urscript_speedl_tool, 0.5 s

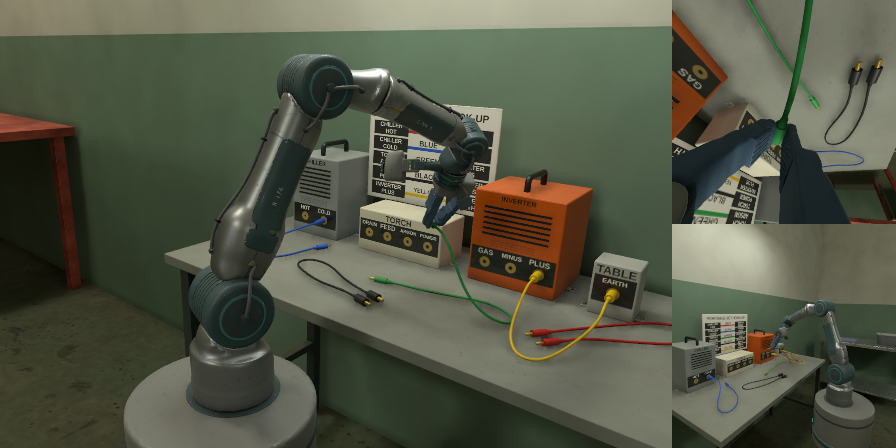R 237 368 1262, -16 86 49, -98 -6 -21, 12. Base. Camera 1405, 1 29 96, 100 -2 0

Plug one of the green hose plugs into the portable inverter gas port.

speedl(in_tool([0.014, -0.091, 0.016, 0.40, -0.02, 0.58]), a=5)
rq_move(255)
set_base([0.000, 0.000, 0.000])
